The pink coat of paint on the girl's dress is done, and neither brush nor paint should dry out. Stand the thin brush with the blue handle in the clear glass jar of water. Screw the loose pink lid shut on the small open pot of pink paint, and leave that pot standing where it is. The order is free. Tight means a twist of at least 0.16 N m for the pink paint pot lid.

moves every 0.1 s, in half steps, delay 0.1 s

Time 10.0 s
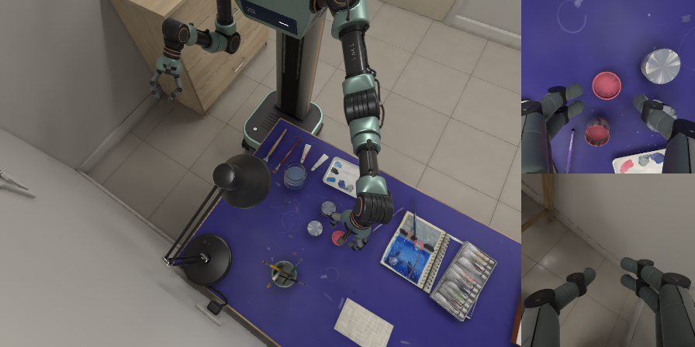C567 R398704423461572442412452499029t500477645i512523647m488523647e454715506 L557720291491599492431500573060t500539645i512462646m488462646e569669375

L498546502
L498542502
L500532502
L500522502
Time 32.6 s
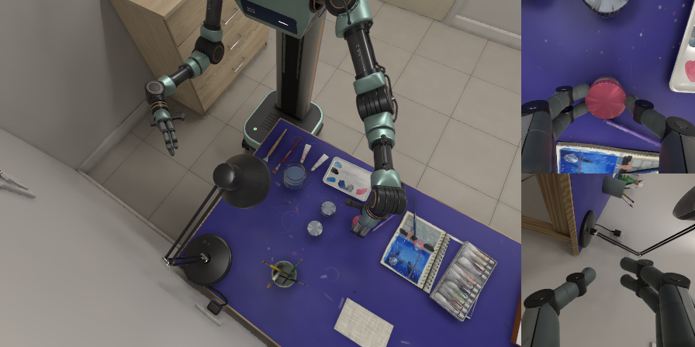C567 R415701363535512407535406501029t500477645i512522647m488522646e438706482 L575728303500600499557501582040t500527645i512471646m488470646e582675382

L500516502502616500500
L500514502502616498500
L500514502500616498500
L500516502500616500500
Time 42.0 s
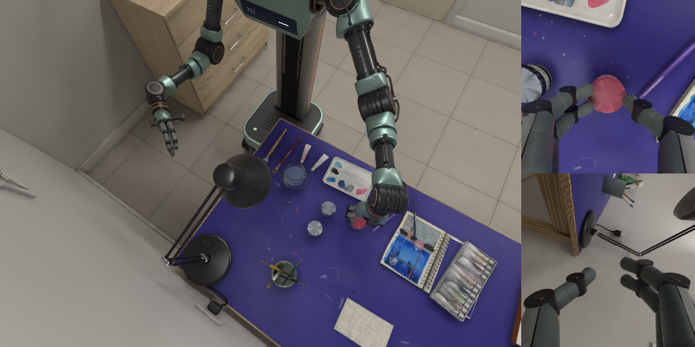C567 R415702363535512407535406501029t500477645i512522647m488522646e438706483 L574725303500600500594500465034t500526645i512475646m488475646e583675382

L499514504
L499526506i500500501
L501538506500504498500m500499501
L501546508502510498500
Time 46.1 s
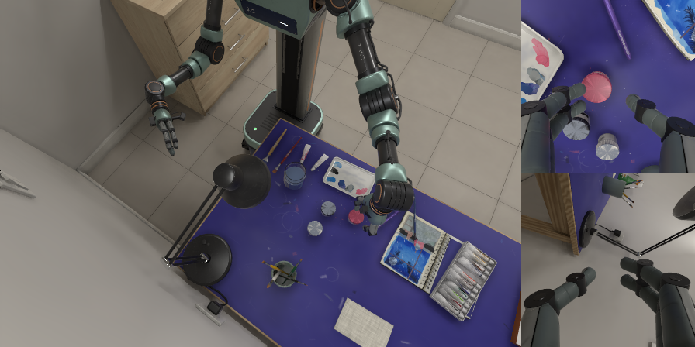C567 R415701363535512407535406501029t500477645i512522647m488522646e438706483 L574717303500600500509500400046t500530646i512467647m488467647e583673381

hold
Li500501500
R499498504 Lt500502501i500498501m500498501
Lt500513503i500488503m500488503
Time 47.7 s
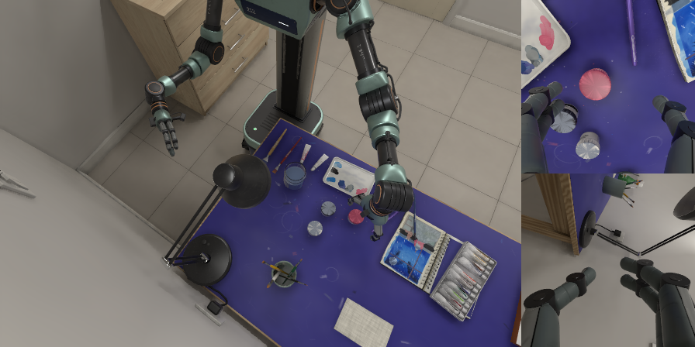C567 R415701363535512407535406501029t500477645i512522647m488522646e438706483 L574718303500600500541500409106t500563646i512439647m488439647e583673381

L526498511500460500500t500494500i500511500m500511500
L548500517500472500500t500494500i500512499m500512500
L565502522500472500500t500493500i500512495m500511496
L575502526500470500500t500492500i500512490m500512491
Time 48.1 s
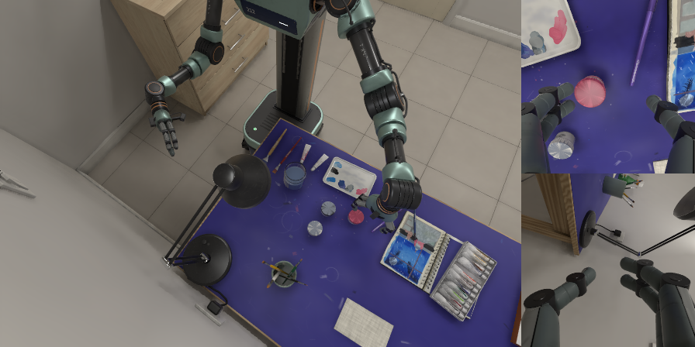C567 R415702363535512407535406501029t500477645i512522647m488522646e438706483 L581718304500600500567500425084t500554646i512454646m488453647e588672382

L578502527500468500500t500492500i500513486m500513485
L578502527500468500500t500491496i500511489m500511488
L578502527500466500500t500491492i500510494m500510493
L578502527500466500500t500491489i500509498m500510498
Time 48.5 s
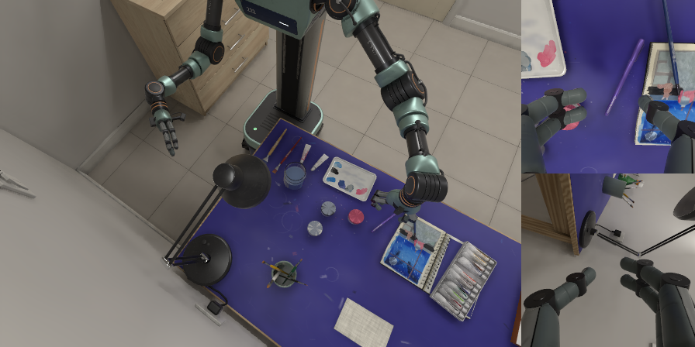C567 R415702363535512407535406501029t500477645i512522647m488522646e438706483 L597719309500600500582500443056t500543644i512470632m488470632e601669388

L578502527500466500500t500488487i500512499m500512499
L578504527500468500500t500490491i500506499m500506499
L580502527500468500500t500492496i500505500m500505500
L571502525500470500500t500494499i500504500m500504500
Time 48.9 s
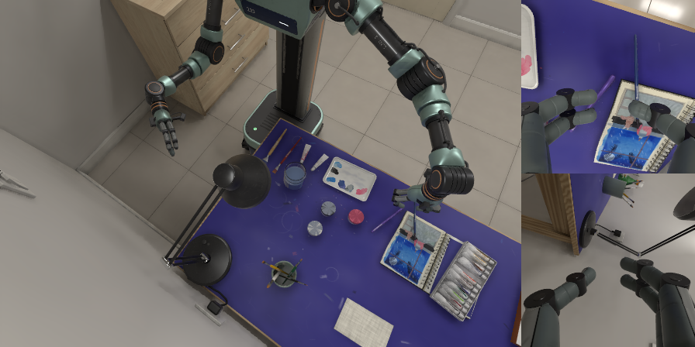C567 R415702363535512407535406501029t500477645i512522647m488522646e438706483 L614721314500600500594500465032t500530630i512481630m488480630e612661393

L555500520500476500500t500495500i500503500
L536500515500484500500t500492500
Lt500494500
Lt500495500
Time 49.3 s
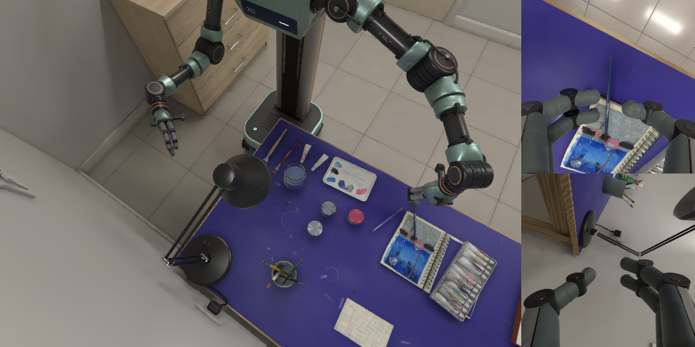C567 R415701363535512407535406501029t500477645i512522647m488522646e438706483 L625721317500600500598500480021t500522630i512484630m488484630e617656396

Lt500499500i500501500m500501500
Lt500496497i500505498m500504498
L499504504t500498499i500501500m500501500
L501518506t500498501i500499501m500499501
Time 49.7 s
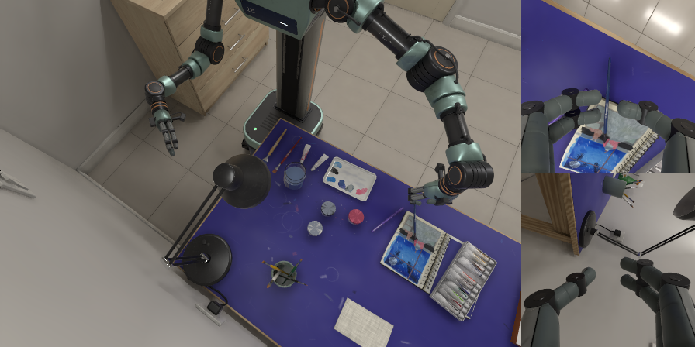C567 R415702363535512407535406501029t500477645i512522647m488522646e438706483 L625721317500600500598500480015t500518628i512486630m488486630e617655396

L501532508i500498501m500498501
L501544508t500500501
L499542506
L497534506
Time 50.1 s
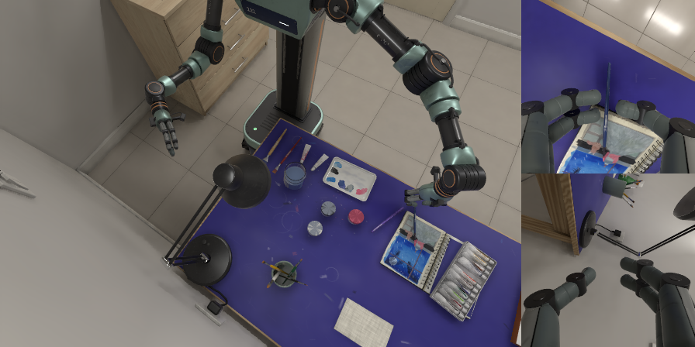C567 R415702363535512407535406501029t500477645i512522647m488522646e438706483 L625729318500600501598500480015t500517630i512485631m488484631e615659396

L499522504
L501516504
L499508504
hold
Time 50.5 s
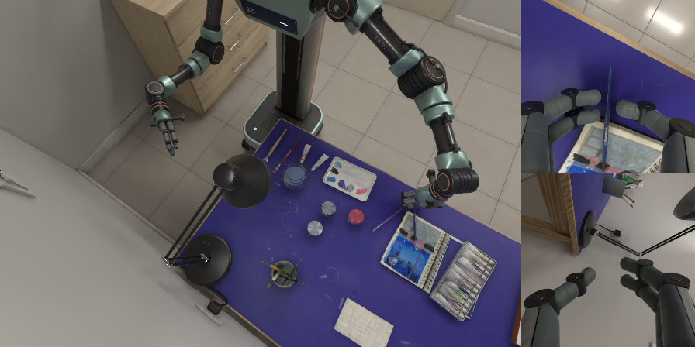C567 R415702363535512407535406501029t500477645i512522647m488522646e438706483 L625734318500600500598500480016t500517630i512484631m488484631e613663396

hold
hold
Lt500494500i500505500m500505500
hold
Li500505500m500505500
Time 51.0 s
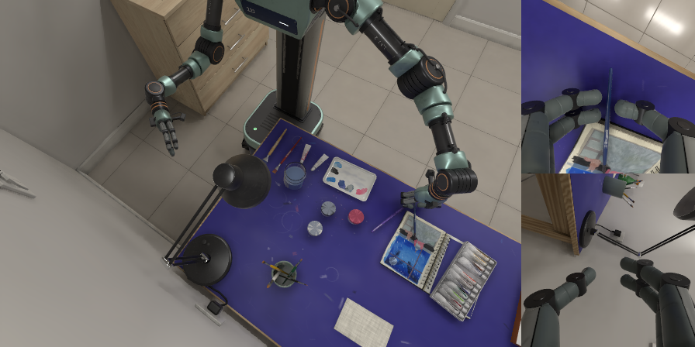C567 R415702363535512407535406501029t500477645i512522647m488522646e438706483 L625735318500600500598500480011t500514630i512487631m488486631e613663396

Lt500496500i500505500m500505500
Lt500497500i500505500m500505500
Lt500496500i500505500m500505500
Lt500496500i500504500m500504500
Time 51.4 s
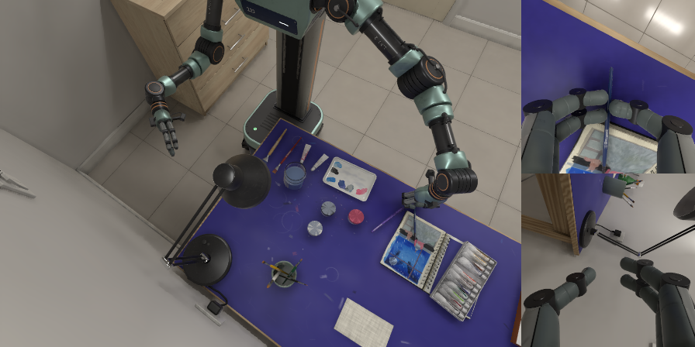C567 R415702363535512407535406501029t500477645i512522647m488522646e438706483 L625735318500600500598500480000t500509630i512492631m488492631e613663396

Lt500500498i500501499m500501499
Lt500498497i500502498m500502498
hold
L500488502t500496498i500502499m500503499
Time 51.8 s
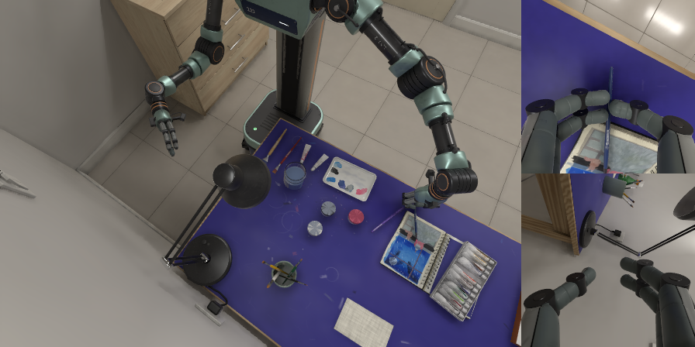C567 R415702363535512407535406501029t500477645i512522647m488522646e438706483 L625735318500600500598500480000t500510630i512494631m488493631e613663396

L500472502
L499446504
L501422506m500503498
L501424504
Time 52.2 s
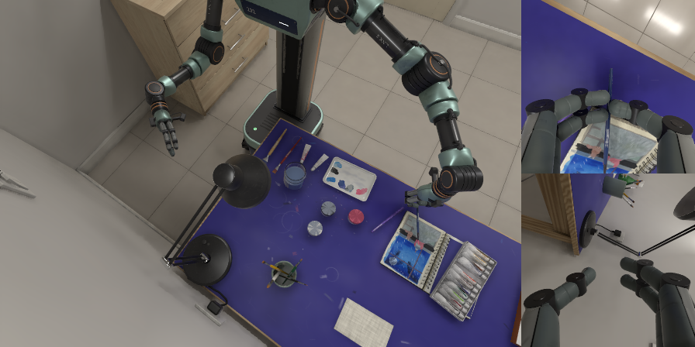C567 R415702363535512407535406501029t500477645i512522647m488522646e438706483 L625728318500600500598500480000t500509630i512493631m488493631e615660396

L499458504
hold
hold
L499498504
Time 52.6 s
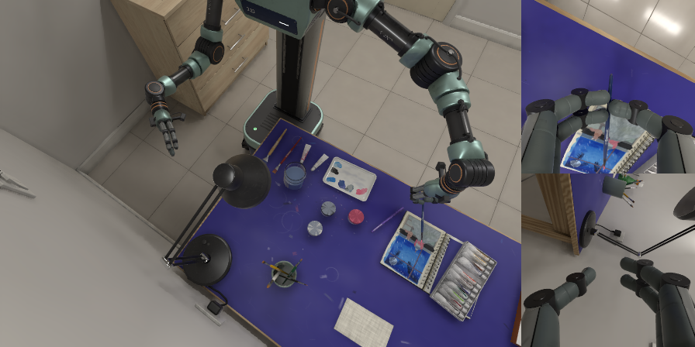C567 R415702363535512407535406501029t500477645i512522647m488522646e438706483 L625720318500600500598500480000t500509630i512494631m488493631e618653397

L486494508500496502500
L465490512503490505500
L438488517507484507500
L415486521510480512500
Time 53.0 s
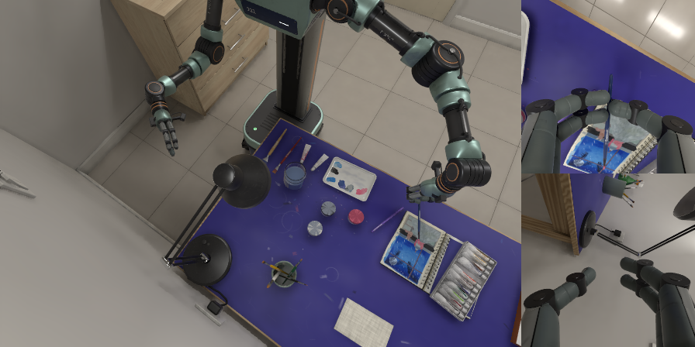C567 R415701363535512407535406501029t500477645i512522647m488522646e438706483 L620719319498600502599503485000t500509630i512494631m488493631e619652397

L400482526512476514500
L399478528512474514500
L399474530514474513500
L399470528514474513500
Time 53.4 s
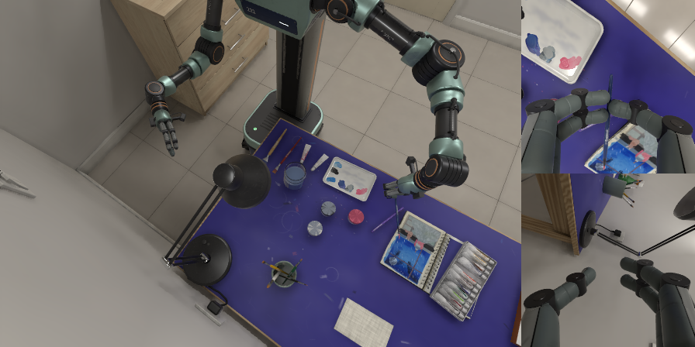C567 R415702363535512407535406501029t500477645i512522647m488522646e438706483 L599716324488599509599512503000t500509630i512494631m488493631e619651397

L399470528514476515500
L403468531514476515500
L402466533516476513500
L405462531516476513500
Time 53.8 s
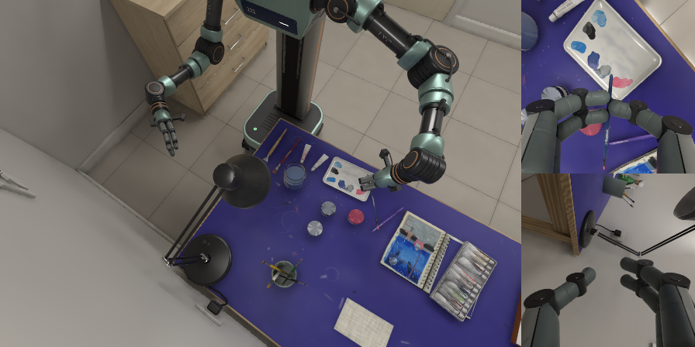C567 R415702363535512407535406501029t500477645i512522647m488522646e438706483 L578710330477596516596520522000t500509630i512494631m488493631e617655396

L402460533516476513500
L406460534516478511500
L408460534516478511500
L406458536516478511500
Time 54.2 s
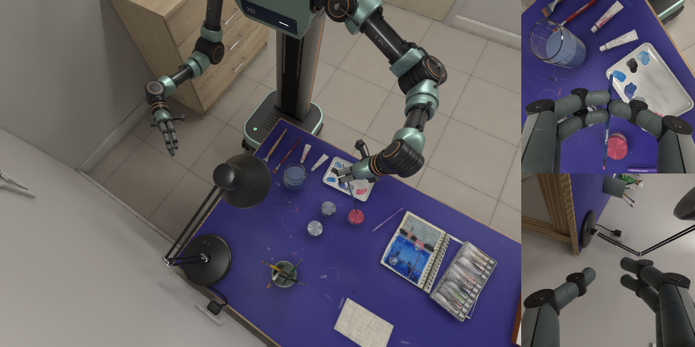C567 R415702363535512407535406501029t500477645i512522647m488522646e438706483 L557702336466591522589523540000t500509630i512494631m488493631e613661394

L410458536516478511500
L408456538516478511500
L409458540516478511500
L407458542518476511500
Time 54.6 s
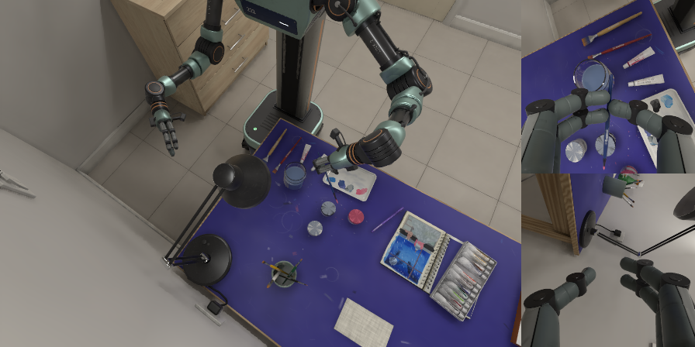C567 R415702363535512407535406501029t500477645i512522647m488522646e438706483 L538693344456586526579524556000t500509630i512494631m488493631e606668392

L409460544519476510500
L411462545519478510500
L411468545519478510500
L408472548521476510500
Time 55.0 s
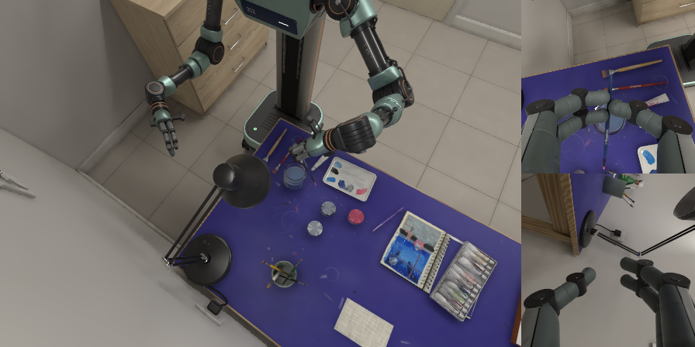C567 R415702363535512407535406501029t500477645i512522647m488522646e438706483 L518686353446579529567520572000t500509630i512494631m488493631e597676390

L416478546519478510500
L434484539515484507500
L456490527509490504500
L481494513
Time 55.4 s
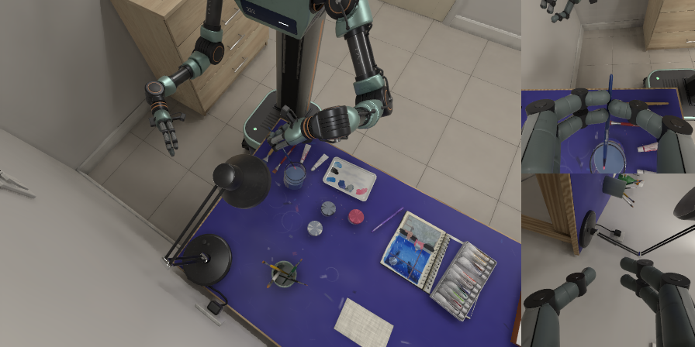C567 R415702363535512407535406501029t500477645i512522647m488522646e438706483 L502682361438572530555513582000t500509630i512494631m488493631e585684390

L495498503500498502500
hold
L502498502
hold
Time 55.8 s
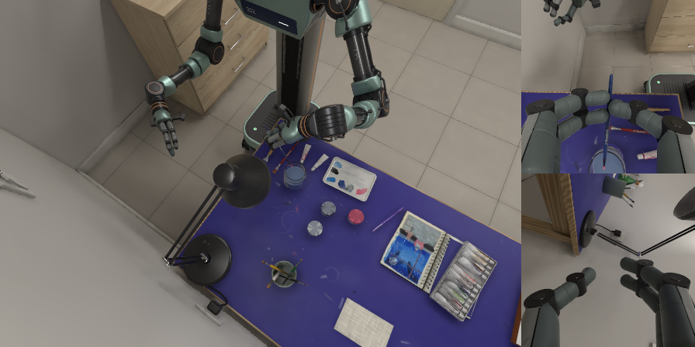C567 R415702363535512407535406501029t500477645i512522647m488522646e438706483 L501682362437571530554514583000t500509630i512494631m488493631e584686390

L504506501502500502500
L511522496505500505500
L520540489507500507500
L527552485508500510500
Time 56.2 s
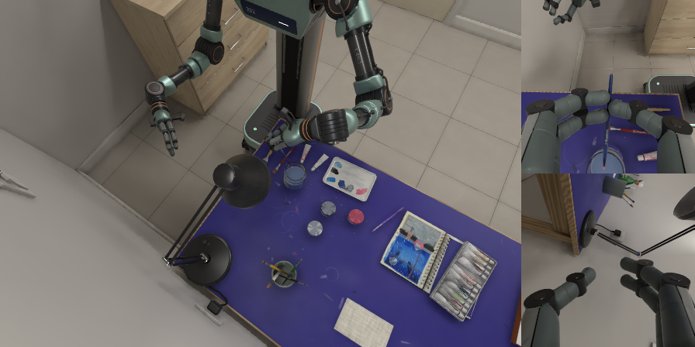C567 R415702363535512407535406501029t500477645i512522647m488522646e438706483 L502685361435569531554513583000t500509630i512494631m488493631e586686391

L528554481508500510500
L526552482507500507500
L521550484505500505500
L521548486503500505500
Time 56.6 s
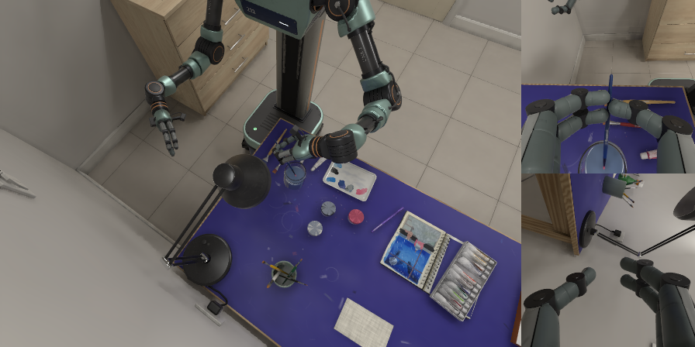C567 R415702363535512407535406501029t500477645i512522647m488522646e438706483 L508696357431563535553511584000t500509630i512494631m488493631e593686395

L519542485503500505500
L516532489
L509520494502500502500
L504508499
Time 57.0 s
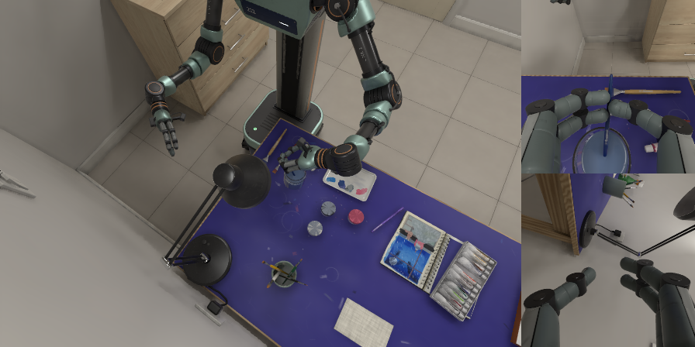C567 R415702363535512407535406501029t500477645i512522647m488522646e438706483 L511705353429560537553511584000t500509630i512494631m488493631e594687397

hold
hold
Lt500497498
Lt500499500i500501500m500501500
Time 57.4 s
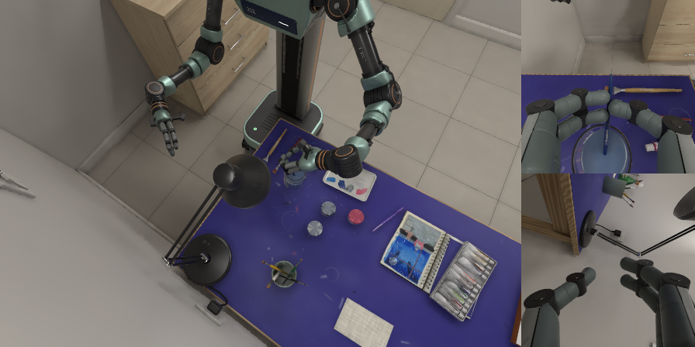C567 R415702363535512407535406501029t500477645i512522647m488522646e438706483 L512705353429560537553511584000t500509630i512494631m488493631e595687398

Lt500501500i500499500m500499500
Lt500502500i500497500m500498500
Lt500504500i500496500m500496500
Lt500510500i500489500m500489500
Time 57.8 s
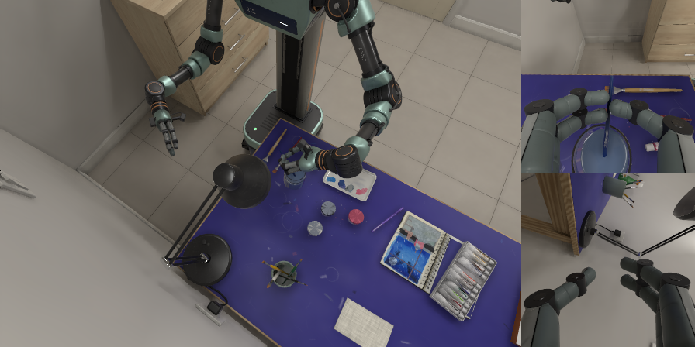C567 R415702363535512407535406501029t500477645i512522647m488522646e438706483 L512705353429560537553511584002t500511630i512492631m488492631e595687398

Lt500511501i500488500m500488500
Lt500508500
Lt500504499
hold
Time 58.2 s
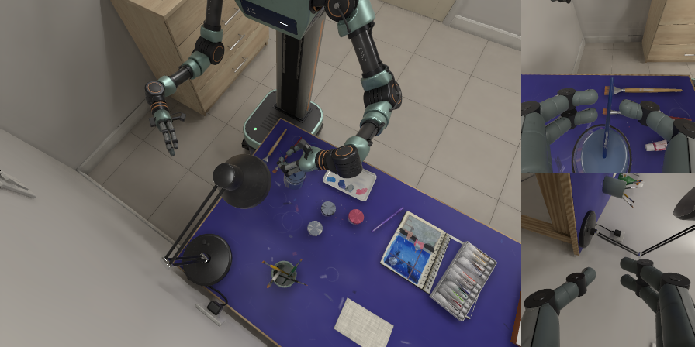C567 R415702363535512407535406501029t500477645i512522647m488522646e438706483 L512705353429560537553511584024t500521630i512481631m488480631e595687398

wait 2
L502496502t500503500i500497500m500497500
L508484499t500511501i500488500m500488500
L518470493t500514506i500483507m500483507
L526454489t500513507
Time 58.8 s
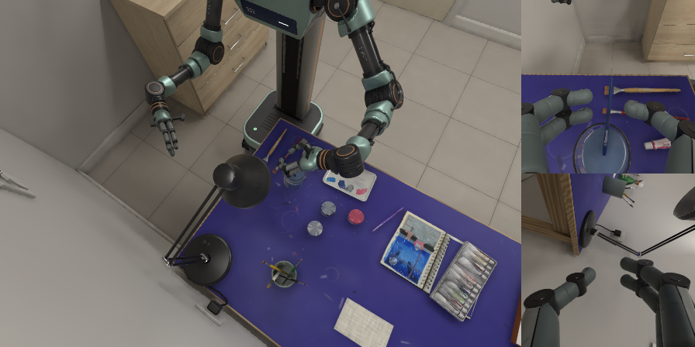C567 R415702363535512407535406501029t500477645i512522647m488522646e438706483 L513703352429560537553511584039t500529630i512473631m488473632e595686397

L535444486t500508506i500493506m500493506
L537436484t500503503
L537438484
L531446487
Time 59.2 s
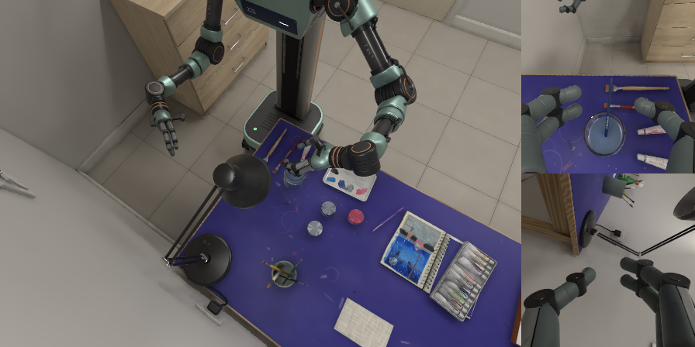C567 R415702363535512407535406501029t500477645i512522647m488522646e438706483 L520692349429560537553511584060t500539638i512462639m488462639e600678394

L522460490
L511478496
L504492501
hold
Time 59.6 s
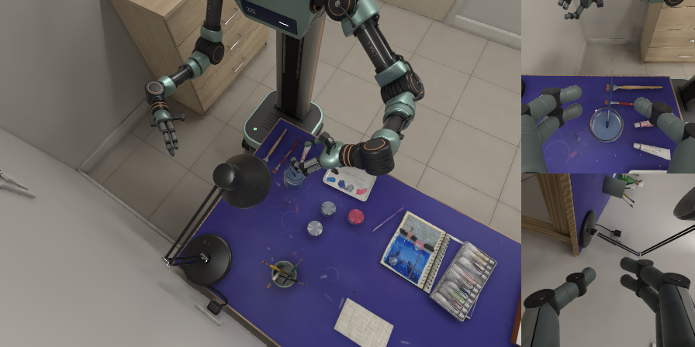C567 R415702363535512407535406501029t500477645i512522647m488522646e438706483 L524685346429560537553511584059t500539638i512462639m488462639e603672392

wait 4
L499500504
hold
L501498504
hold
